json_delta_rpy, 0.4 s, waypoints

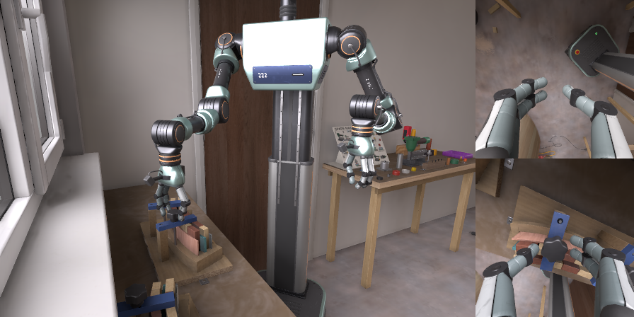R 602 -188 956, 0 -1 -100, -27 -96 1, 48, tips 0 -33 145, 12 32 147, -12 32 147. L 305 299 1017, 0 -1 -100, -75 -66 1, 23, tips 0 21 145, 12 -19 146, -12 -19 146. Base. Camera 1266 289 1320, -90 -37 -25, -38 93 -1

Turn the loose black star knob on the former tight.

{"right": {"position": {"x": 0.0, "y": -0.1, "z": 0.2}, "rotation": {"roll": 0.2, "pitch": 0.0, "yaw": 48.8}, "thumb": {"thumb_x": 0.0, "thumb_y": -0.2, "thumb_z": 0.0}, "index": {"index_x": 0.0, "index_y": 0.9, "index_z": -0.1}, "middle": {"middle_x": 0.0, "middle_y": 0.1, "middle_z": -0.1}}, "left": {"position": {"x": -0.1, "y": 0.0, "z": 0.0}, "thumb": {"thumb_x": 0.0, "thumb_y": 0.8, "thumb_z": -0.1}, "index": {"index_x": 0.0, "index_y": 0.0, "index_z": -0.1}, "middle": {"middle_x": 0.0, "middle_y": 0.0, "middle_z": -0.1}}}
